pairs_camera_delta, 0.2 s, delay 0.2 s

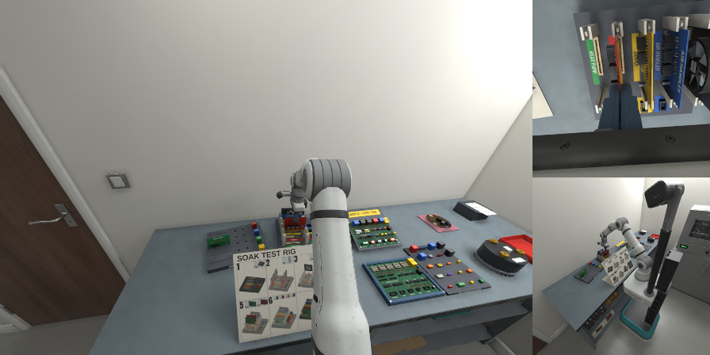R 148 208 895, 0 87 50, -6 -50 87, 0. Base. Camera 791, 0 -87 -49

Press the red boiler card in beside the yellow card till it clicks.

position x=+0 y=+36 z=+20 | base forward=+0 left=+0 turn_left=+0.0
